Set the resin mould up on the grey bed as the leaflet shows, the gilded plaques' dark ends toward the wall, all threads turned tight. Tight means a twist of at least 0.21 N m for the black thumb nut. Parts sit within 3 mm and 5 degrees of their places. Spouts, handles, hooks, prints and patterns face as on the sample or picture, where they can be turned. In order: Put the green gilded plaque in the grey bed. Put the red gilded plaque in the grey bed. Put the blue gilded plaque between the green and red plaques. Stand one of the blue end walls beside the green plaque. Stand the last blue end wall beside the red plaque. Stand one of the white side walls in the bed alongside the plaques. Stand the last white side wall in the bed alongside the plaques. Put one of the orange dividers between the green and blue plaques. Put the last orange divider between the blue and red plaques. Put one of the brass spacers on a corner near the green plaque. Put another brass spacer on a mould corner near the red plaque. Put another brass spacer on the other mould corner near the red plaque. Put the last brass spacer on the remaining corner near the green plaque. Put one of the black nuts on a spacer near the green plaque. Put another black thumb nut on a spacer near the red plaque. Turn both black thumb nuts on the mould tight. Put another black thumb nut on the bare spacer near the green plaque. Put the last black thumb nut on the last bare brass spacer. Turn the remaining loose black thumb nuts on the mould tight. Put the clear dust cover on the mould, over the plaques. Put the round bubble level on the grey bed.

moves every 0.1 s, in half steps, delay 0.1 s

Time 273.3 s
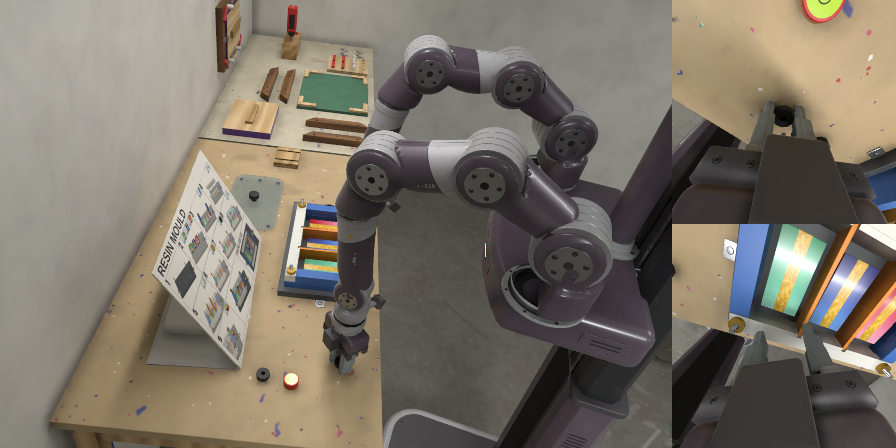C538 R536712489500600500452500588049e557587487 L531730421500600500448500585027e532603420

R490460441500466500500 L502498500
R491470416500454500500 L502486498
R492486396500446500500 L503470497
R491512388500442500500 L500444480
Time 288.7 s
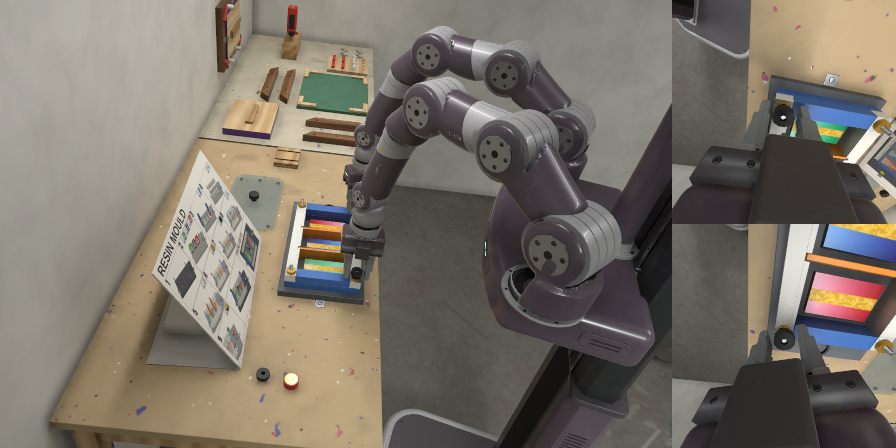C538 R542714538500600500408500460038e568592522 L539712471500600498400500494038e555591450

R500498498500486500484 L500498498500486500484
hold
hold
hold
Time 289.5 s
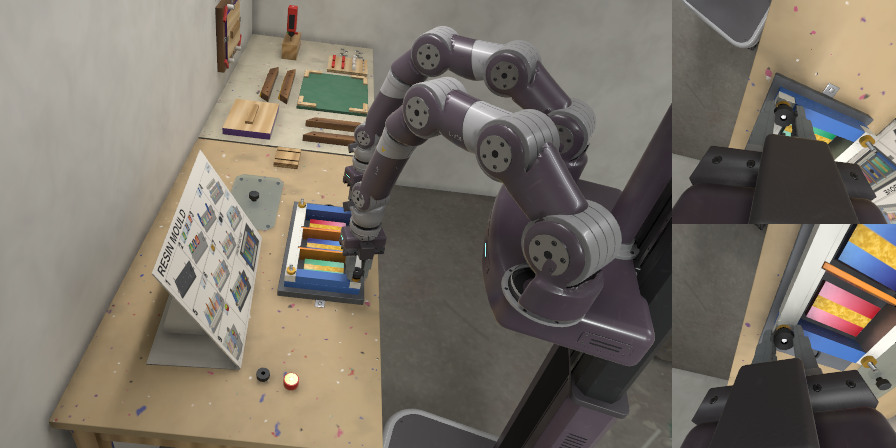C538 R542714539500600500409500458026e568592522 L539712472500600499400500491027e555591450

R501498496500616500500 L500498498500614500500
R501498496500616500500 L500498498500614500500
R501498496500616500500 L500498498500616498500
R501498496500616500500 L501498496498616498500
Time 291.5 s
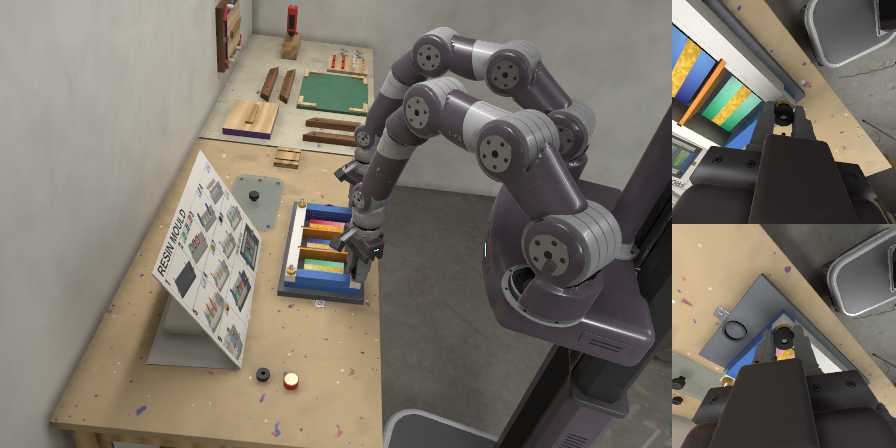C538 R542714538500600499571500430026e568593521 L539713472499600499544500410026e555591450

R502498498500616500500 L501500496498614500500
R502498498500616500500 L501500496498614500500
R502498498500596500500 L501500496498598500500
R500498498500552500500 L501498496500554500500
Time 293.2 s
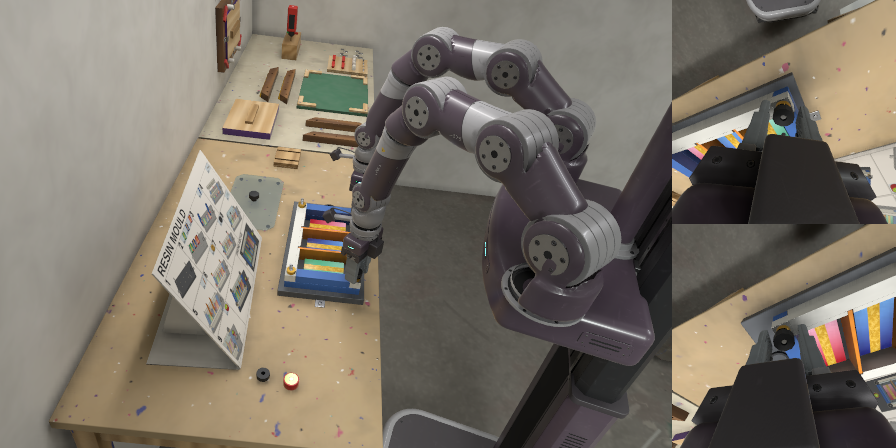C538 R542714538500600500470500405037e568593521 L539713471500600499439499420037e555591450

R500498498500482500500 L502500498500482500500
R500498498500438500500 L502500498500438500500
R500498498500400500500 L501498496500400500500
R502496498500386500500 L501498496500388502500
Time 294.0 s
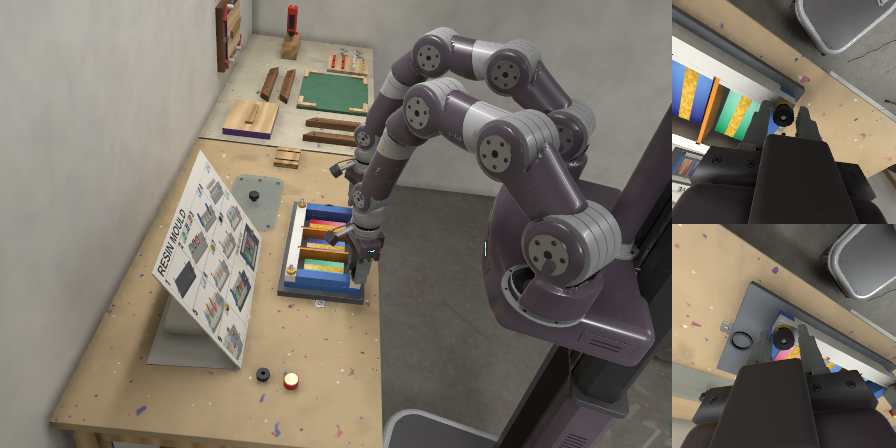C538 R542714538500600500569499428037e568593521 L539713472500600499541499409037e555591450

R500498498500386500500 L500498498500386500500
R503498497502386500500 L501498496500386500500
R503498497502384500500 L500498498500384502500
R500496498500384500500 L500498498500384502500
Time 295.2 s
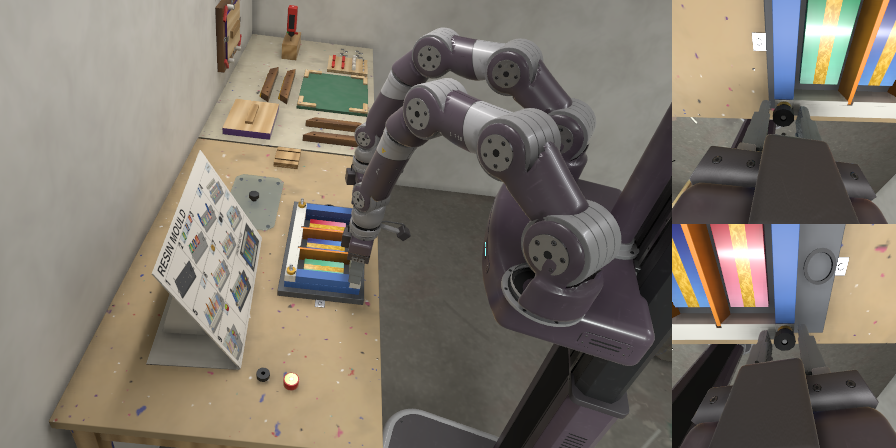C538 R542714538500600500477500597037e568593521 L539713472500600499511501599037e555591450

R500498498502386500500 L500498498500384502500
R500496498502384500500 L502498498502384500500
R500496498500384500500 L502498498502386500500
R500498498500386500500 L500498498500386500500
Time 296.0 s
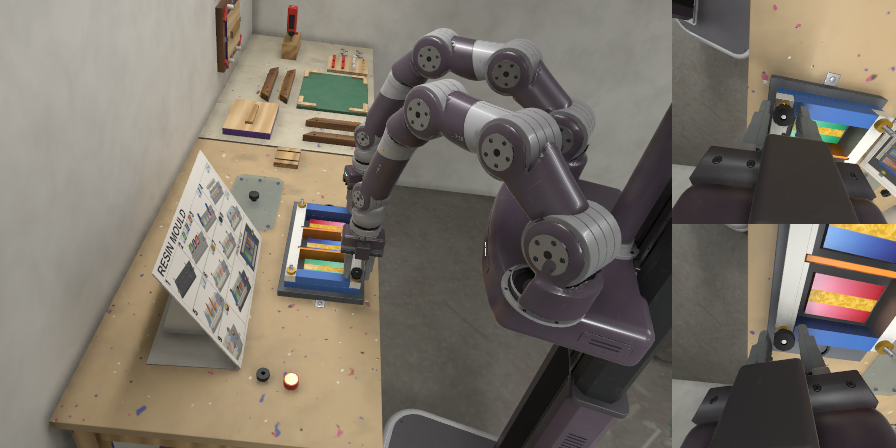C538 R542714538500600499408500461037e568593521 L539713472499600499400499494037e556592450

R500496498502484500484 L501498496500486500484
hold
hold
R501498496
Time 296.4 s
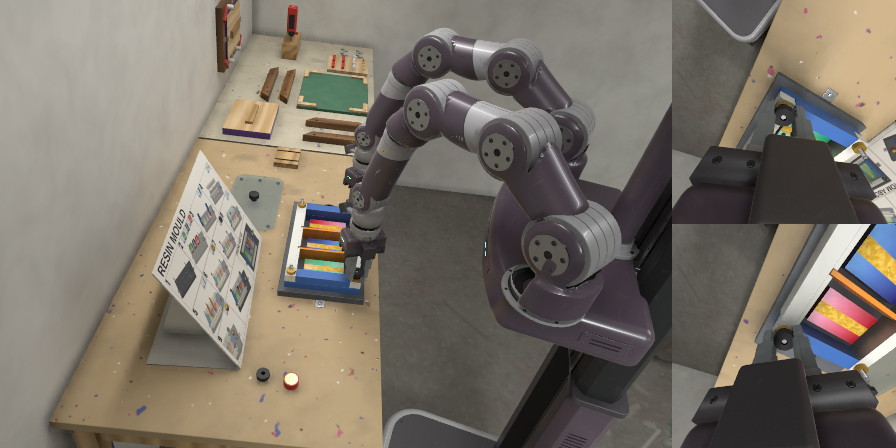C538 R542714538500600500420500440025e569593521 L539713472500600499404500471025e556592450

R501498496500518500500 L502498498500518500500
R501498496500564500500 L502498498500562500500
R501498496500600500500 L502498498500600500500
R501498496500614500500 L502498498500614500500
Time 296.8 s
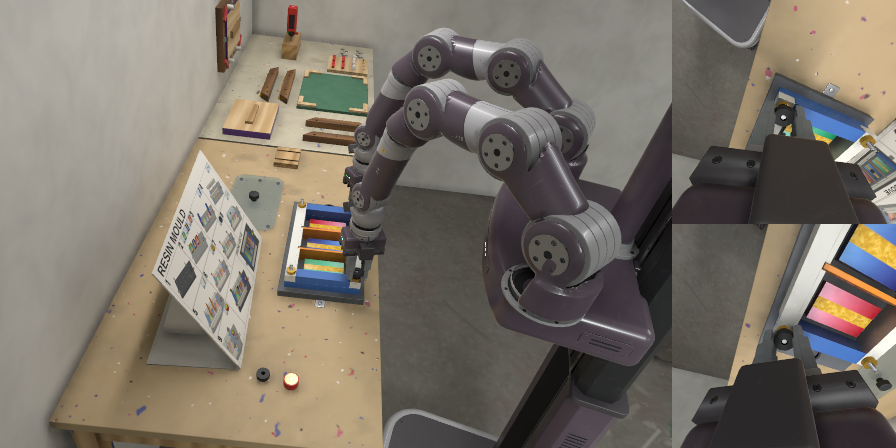C538 R542714538500600500409500458025e569593521 L539713472500600499400500491025e556592450

R501498496500616500500 L502498498500616500500
R501498496500616500500 L502500498500616500500
R501498496500616500500 L502500498500616498500
R501498496500618500500 L502500498498616498500
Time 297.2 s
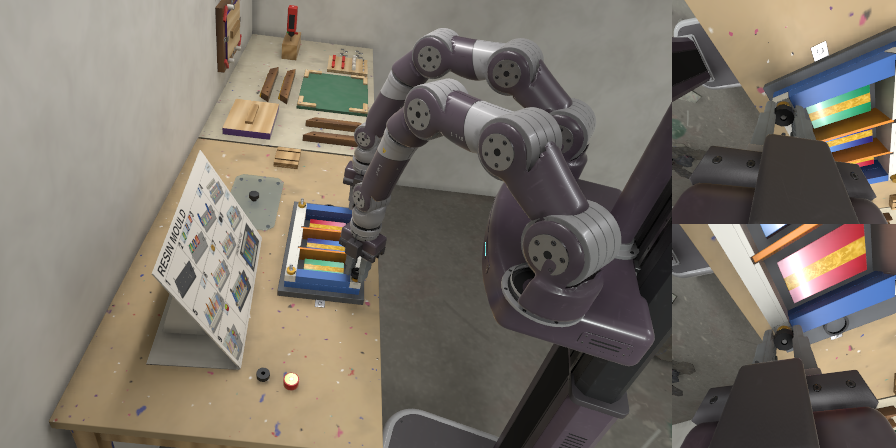C538 R542714538500600500409500541025e569593521 L539713472499600499428500570025e556591450

R501498496500616500500 L502500498498616500500
R501498496500616500500 L502500498500616500500
R501498496500616500500 L502498498500616500500
R501498496500616500500 L502498498498616500500
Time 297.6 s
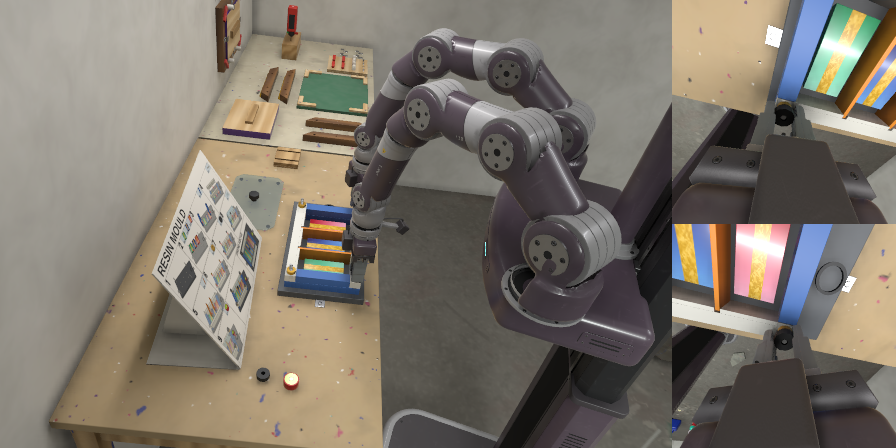C538 R542714538500600500473500596025e569593521 L539713472499600499508501600025e556592450

R501498496500618500500 L502500498498616500500
R501498496500618500500 L502500498498614500500
R501498496500616500500 L502500498500614500500
R501498496500616500500 L502500498500616498500
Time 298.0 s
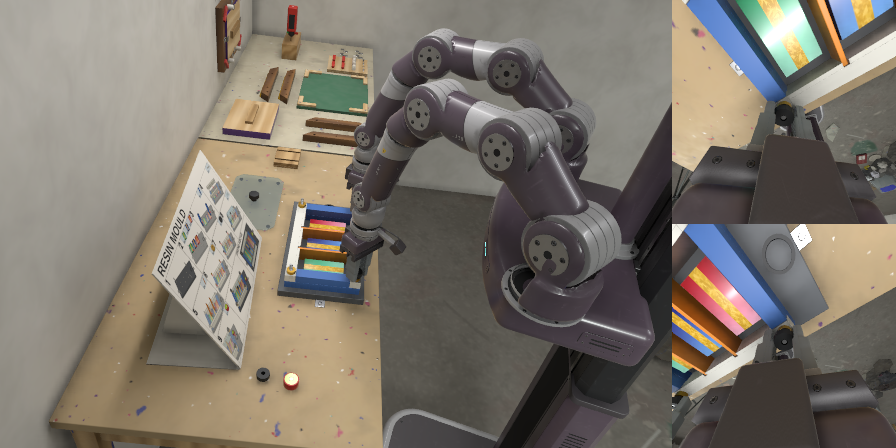C538 R542714538500600500556500583025e569593521 L539713472499600499581501558025e556592450

R501498496500616500500 L502500498500616498500
R501498496500616500500 L502500498500616500500
R501498496500616500500 L502500498498614500500
R501498496500618500500 L502500498498614500500
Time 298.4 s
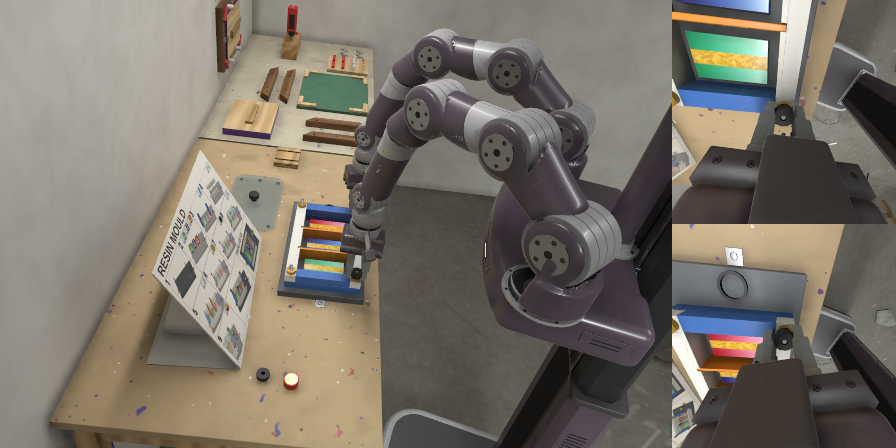C538 R542714539500600500599500511025e569593521 L539713472499600499597500475025e556592450

R501498496500618500500 L502500498500616498500
R501498496500616500500 L502500498500616498500
R501498496500616500500 L502500498500614500500
R501498496500616500500 L502500498500614500500
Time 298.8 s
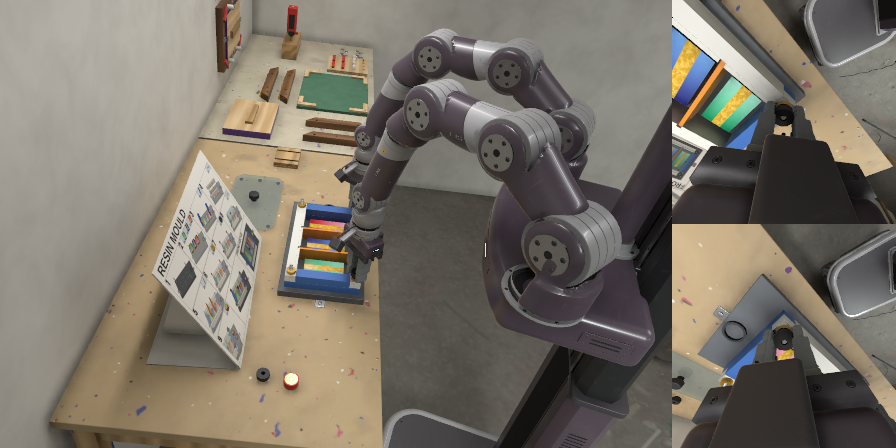C538 R542714539500600500572500431025e569593521 L539713472499600499543499410025e556592450

R501498496500616500500 L502500498498614500500
R501498496500616500500 L502500498498614500500
R501498496500600500500 L502500498500598498500
R501498496500554500500 L502498498500554498500
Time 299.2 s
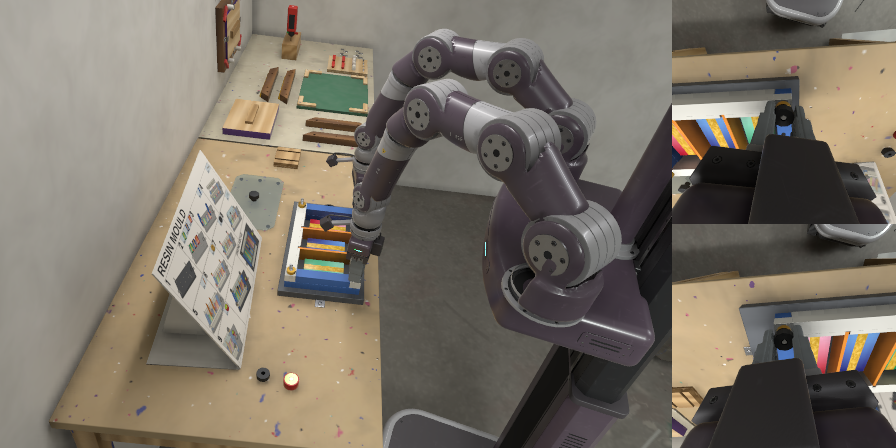C538 R542714538500600500494500400025e569593521 L539713472499600499460499408025e556592450

R501498496500516500500 L502498498500516500500
hold
R501498496500502500500
R501498496500502500512 L502498498500498500512
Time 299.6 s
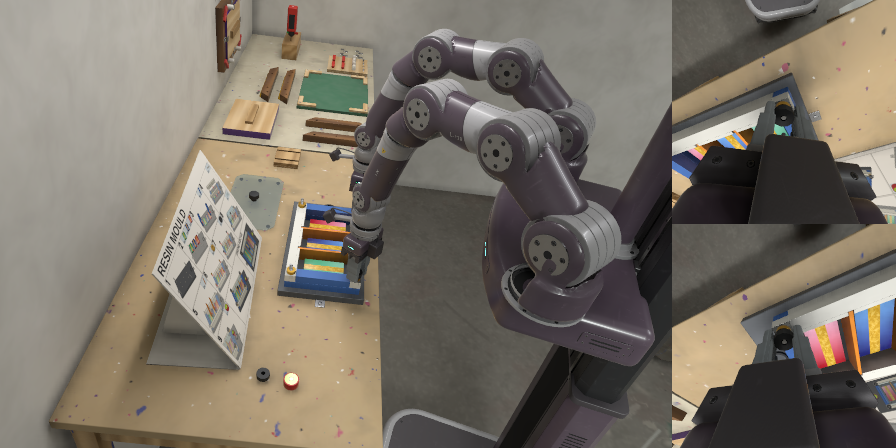C538 R542714538500600500471500404025e569593521 L539713472500600499439499421025e556592450

hold
hold
hold
R500498498500482500500 L500500498500482500500
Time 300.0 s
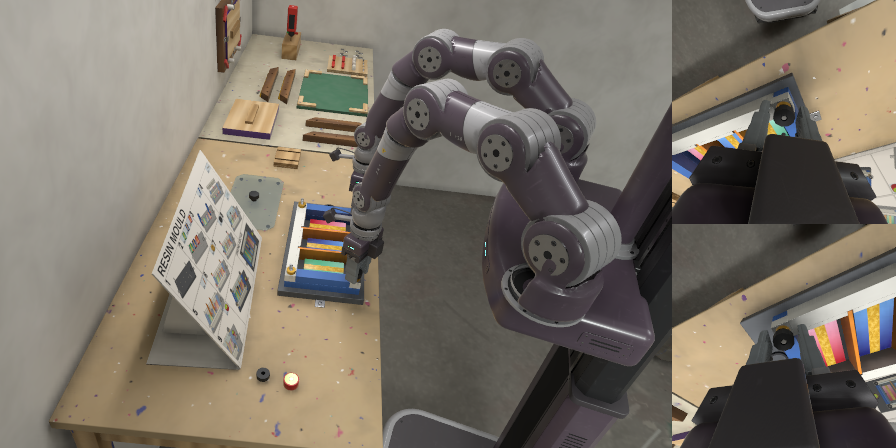C538 R542714538500600499470499405037e569593521 L539713472500600499439499421037e556592450

R500498498500438500500 L500500498500438500500
R502498498500400500500 L501498496502400500500
R503498497500388500500 L501498496502386502500
R503496497500386502500 L500498498500386502500
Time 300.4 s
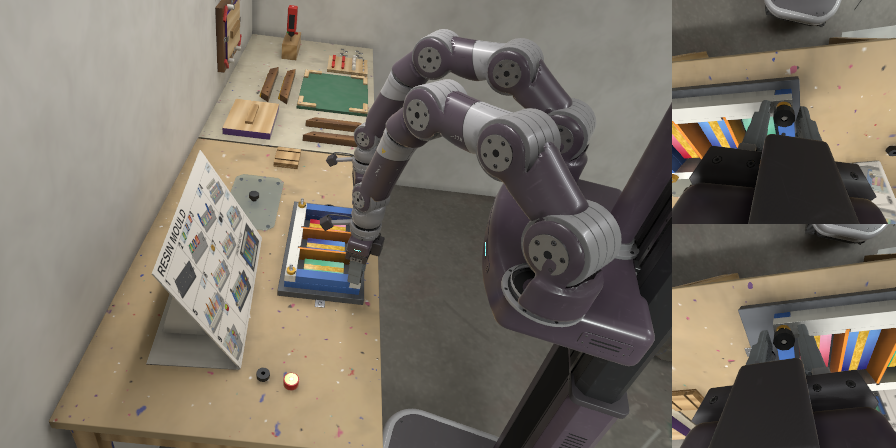C538 R542714538500600499512499401037e569594521 L539713472500600499477499403037e556592450

R502496498500384502500 L500498498500386500500
R502498498502384500500 L500498498502386500500
R500500498502386500500 L500498498502384500500
R500498498500386500500 L501498496500384500500
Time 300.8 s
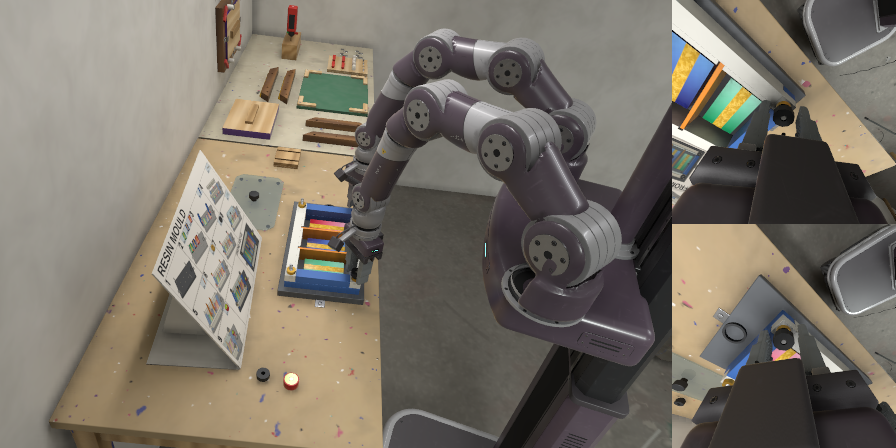C538 R542714538500600500584500445037e569593521 L539713472500600499559500420037e556592450

R502498498500386500500 L501498496500386500500
R502498498500386500500 L500498498500386502500
R503498497500386500500 L500498498500386502500
R501498496500384500500 L502498498500386500500
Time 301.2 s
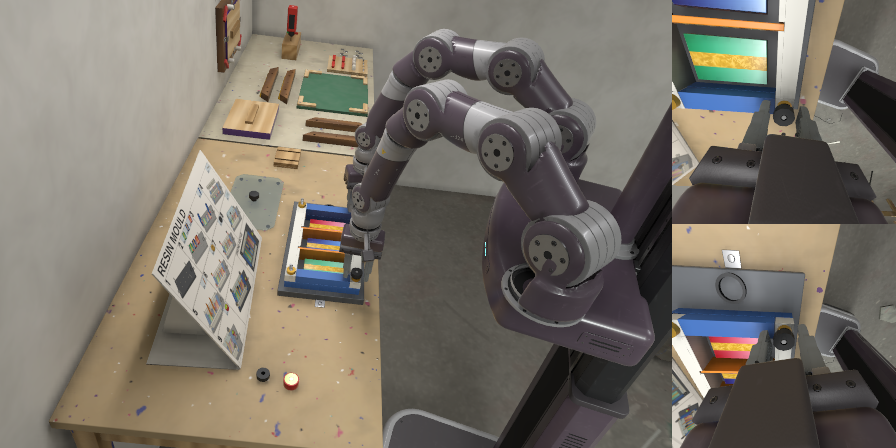C538 R542714538500600500596501528037e569593521 L538713471499600499600501494037e556592450

R500498498500384500500 L503498497502386500500
R500498498502384500500 L501498496502384500500
R500496498502386500500 L500498498500384500500
R500496498500386500500 L502498498500384500500
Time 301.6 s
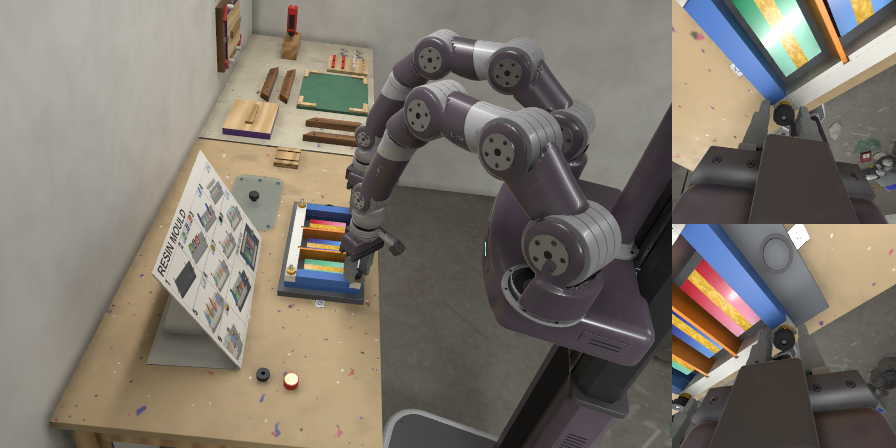C538 R542714538500600500540501592037e569594521 L539713471499600499569501572037e556592449

R500498498500386500500 L502498498502386500500
R502498498500386500500 L502498498502386502500
R503498497502384500500 L501500496500386502500
R500498498502384500500 L501500496500386500500
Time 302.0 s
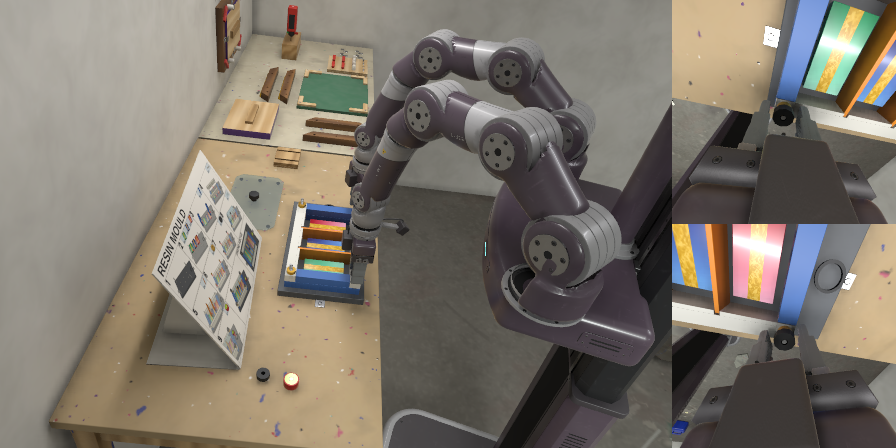C538 R542714538500600499456501590037e569594521 L539713472499600499489501599037e556592449

R500498498500386500500 L501498496502386500500
R500498498500386500500 L502498498502384500500
R503498497500386500500 L502498498500384500500
R503498497500386500500 L500498498500386502500
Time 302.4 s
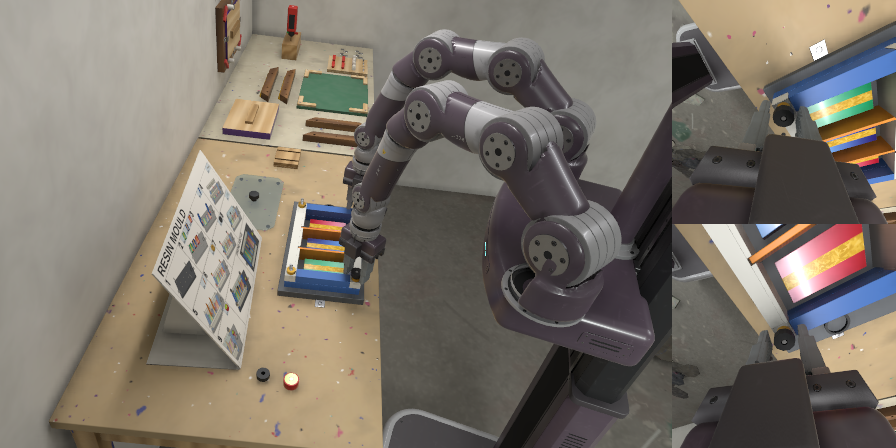C538 R542714539500600499403500524037e569594521 L539713471500600499417500556037e556592449

R500496498500386502500 L500498498502386502500
R500496498500404502500 L502498498502404500500
R502498498502448500500 L500498498500448500500
R502498498502484500485 L500498498500484500485
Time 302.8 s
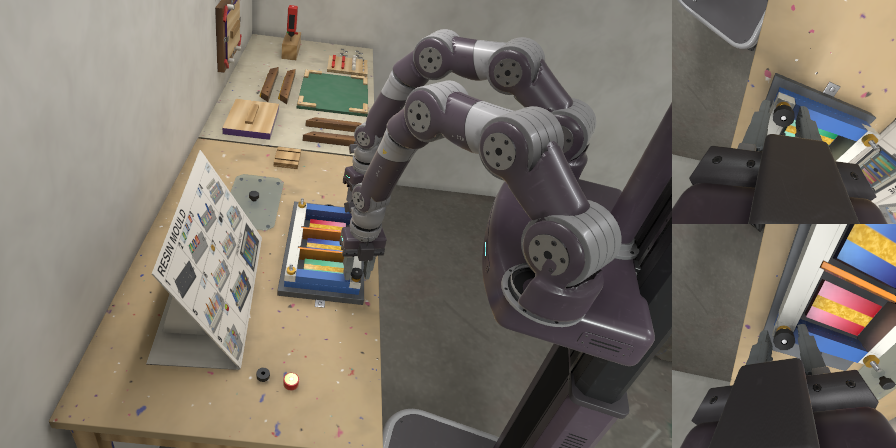C538 R542714538500600499416499446037e569594521 L539713472500600499402500478037e556592449

R500498498
hold
hold
R500498498500518500496 L501498496500520500500
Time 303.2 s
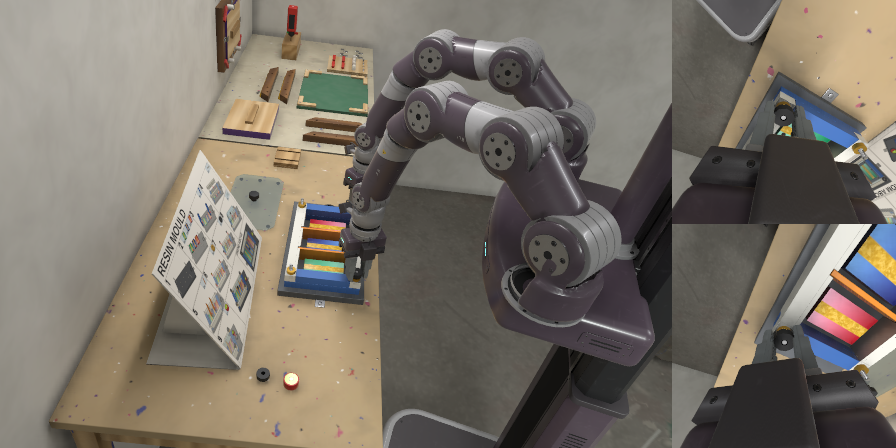C538 R542714538500600500420500440026e569594521 L539713472500600499404500471026e556592449

R500498498500564500500 L501498496500564500500
R502498498500600500500 L501500496500600500500
R503498497500612500500 L501500496500612500500
R503498497500614500500 L501500496500614500500
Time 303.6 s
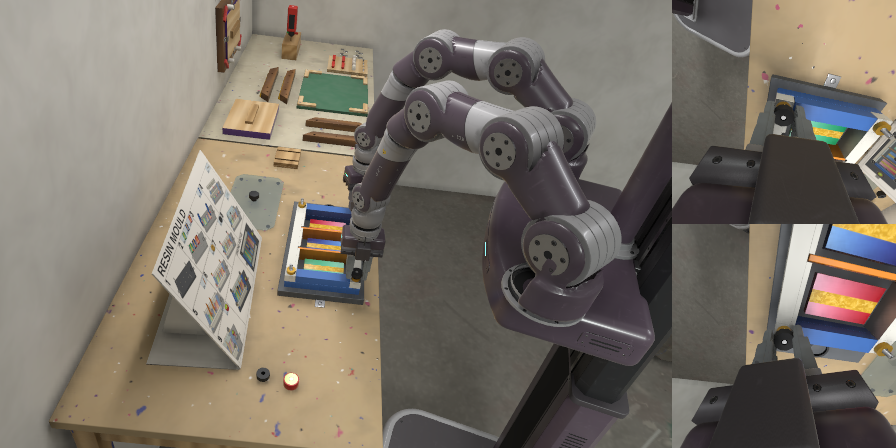C538 R542714538500600500402500478025e569594521 L539713472500600499401500513026e556592449

R503498497500616500500 L500500498498614500500
R503498497500616500500 L502500498498614500500
R503498497500616500500 L502498498500616498500
R503498497500614500500 L502498498500616498500
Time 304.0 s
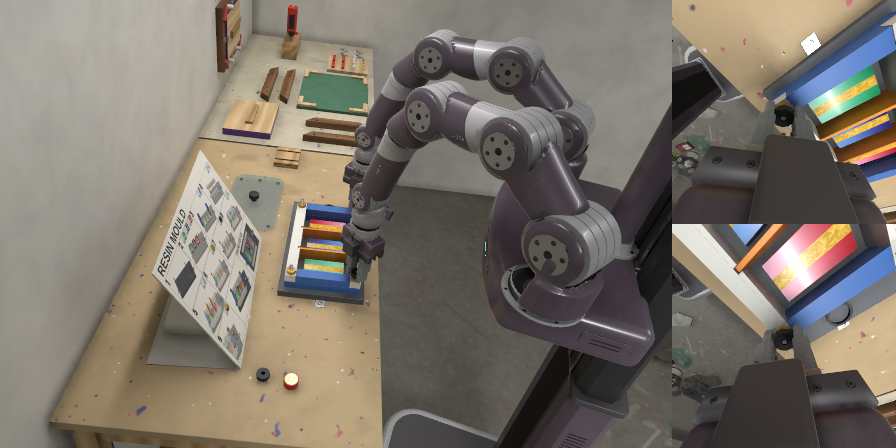C538 R542714538500600500421500561025e569594521 L539713471499600499445501584025e556592449

R503498497498614500500 L502498498500614500500
R503498497498616500500 L503498497500614500500
R503498497500616500500 L503498497498616500500
R503498497500614500500 L503498497498616500500
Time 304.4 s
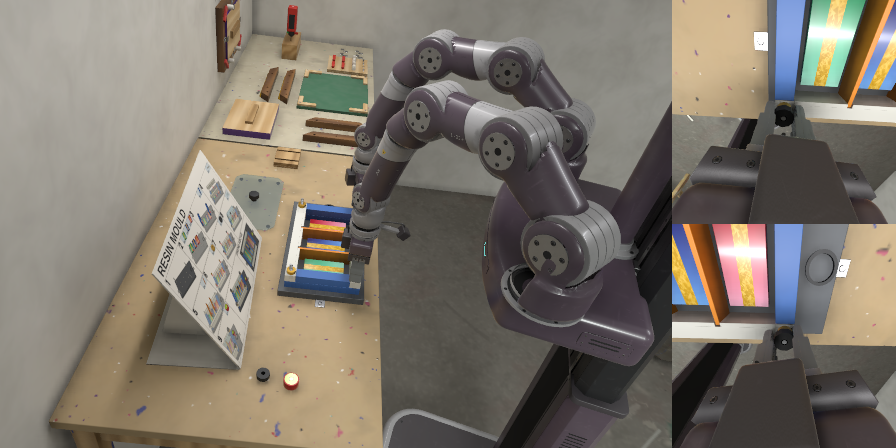C538 R542714538500600500495500600025e569594521 L539713472499600499529501596025e556592449

R503498497500616500500 L503500497498614500500
R503498497500616500500 L503500497498614500500
R503498497500614500500 L503500497498616500500
R503498497500614500500 L501500496498614500500
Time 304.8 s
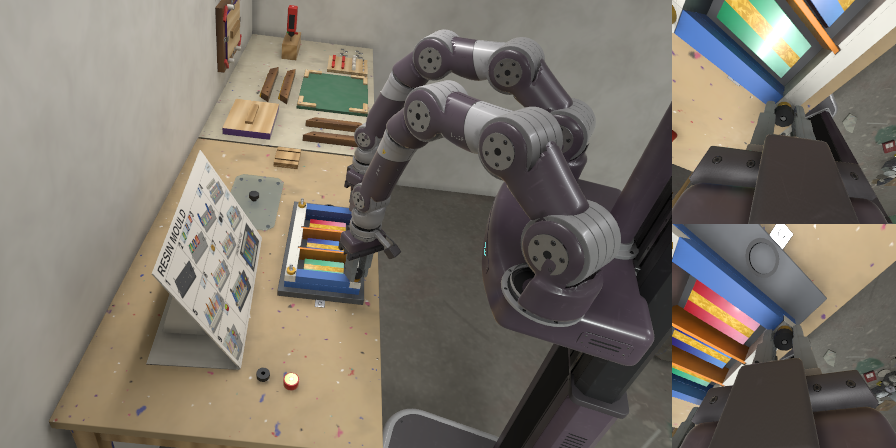C538 R542714538500600500574500568025e569594521 L539713472499600499592501540025e556592449

R503498497500616500500 L501500496498614500500
R503498497500616500500 L501500496500616500500
R503498497500614500500 L501500496500614498500
R503498497500614500500 L501500496498614498500
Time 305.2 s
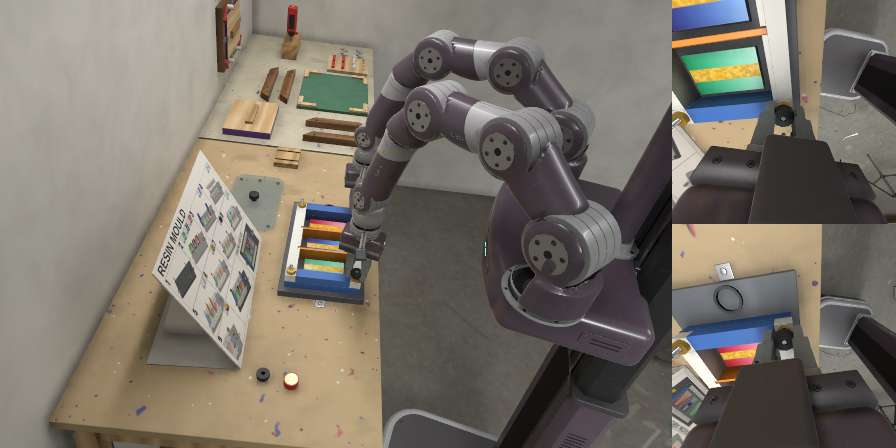C538 R542714538500600500599500487025e569594521 L539713472499600499589500455025e556592450

R503498497500616500500 L501500496500616500500
R503498497500616500500 L501498496500616500500
R503498497500616500500 L501498496500614500500
R503498497500616500500 L500498498500614500500
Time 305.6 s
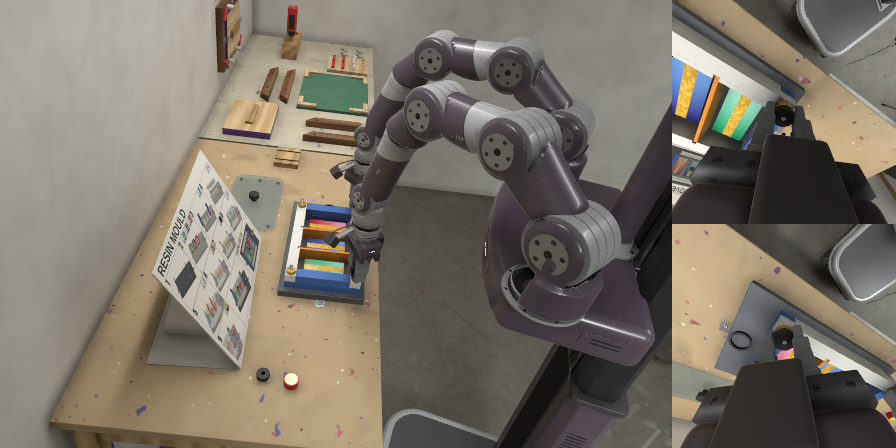C538 R542715538500600500554500416025e569594521 L539713472500600499524499403025e556592449

R503498497500614500500 L500500498500614500500
R503498497500596500500 L500500498500598500500
R503498497500554500500 L500498498500554500500
hold
